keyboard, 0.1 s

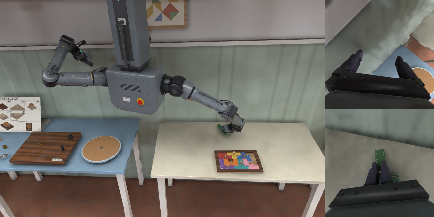R 409 1288 1632, -32 62 72, 92 0 40, 13. L -604 733 1819, 39 77 50, 49 29 -82, 94. Base. Camera 1333, -3 55 83, 100 6 0

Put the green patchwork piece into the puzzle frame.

R> d2 r12 s3 e2 x12
